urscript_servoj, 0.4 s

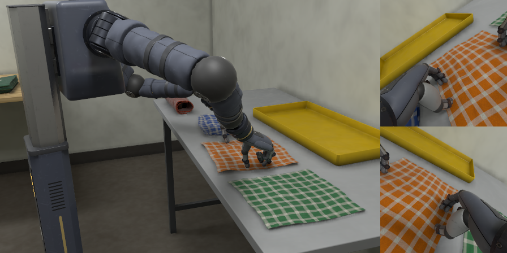R joints 58 70 -99 116 13 -42 100, 465 -284 16, 7 21 -97, 98 -18 3, 37, tips 15 20 124, 24 71 125, 6 72 125, -10 40 66, -21 39 59. L joints 38 13 -63 89 23 -59 46, 525 -72 16, -6 -21 -98, -93 37 -3, 39, tips 15 -19 124, 24 -72 125, 6 -73 125, -10 -40 66, -22 -39 60. Torso joints 732. Base. Camera -224 -1229 530, 42 85 -32, 89 -45 -4
servoj([1.0113, 1.2230, -1.7357, 2.0213, 0.2214, -0.7342, 1.7450]) # right
rq_move(157) # right
set_thumb([0.015, 0.020, 0.124]) # right
set_index([0.024, 0.071, 0.125]) # right
set_middle([0.006, 0.072, 0.125]) # right
set_ring([-0.010, 0.040, 0.066]) # right
set_little([-0.021, 0.039, 0.059]) # right
servoj([0.6674, 0.2315, -1.0943, 1.5477, 0.4010, -1.0294, 0.7987]) # left
rq_move(152) # left
set_thumb([0.015, -0.019, 0.124]) # left
set_index([0.024, -0.072, 0.125]) # left
set_middle([0.006, -0.073, 0.125]) # left
set_ring([-0.010, -0.040, 0.066]) # left
set_little([-0.022, -0.039, 0.060]) # left
set_torso([0.732])
set_base([0.000, 0.000, 0.0000])

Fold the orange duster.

servoj([1.0101, 1.2198, -1.7381, 2.0170, 0.2267, -0.7329, 1.7435]) # right
rq_move(189) # right
set_thumb([0.015, 0.025, 0.124]) # right
set_index([0.024, 0.063, 0.125]) # right
set_middle([0.006, 0.066, 0.125]) # right
servoj([0.6666, 0.2285, -1.0959, 1.5381, 0.4009, -1.0251, 0.7969]) # left
rq_move(183) # left
set_thumb([0.015, -0.025, 0.124]) # left
set_index([0.024, -0.065, 0.126]) # left
set_middle([0.006, -0.067, 0.126]) # left
set_little([-0.021, -0.039, 0.060]) # left
set_base([0.000, 0.000, 0.0001])
